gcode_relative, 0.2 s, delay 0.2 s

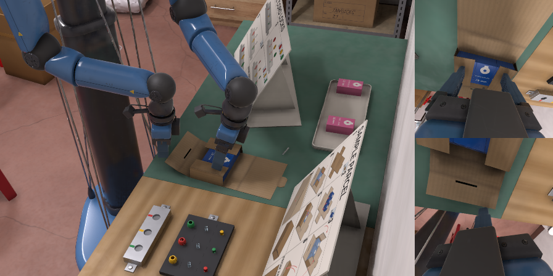R 317 1 45, -8 -6 -99, 85 -53 -4, 0. L 422 129 48, -20 -15 -97, 61 -79 0, 84. Base. Camera 1336 -427 1012, -67 37 -65, 53 84 -6

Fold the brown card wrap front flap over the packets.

T1 G91 G1 X-15.6 Y-4.2 Z-21.0 A2.7 B0.1 C-7.7 S0.3
T2 G91 G1 X0.0 Y0.0 Z0.0 A0.0 B0.0 C0.0 S84.0
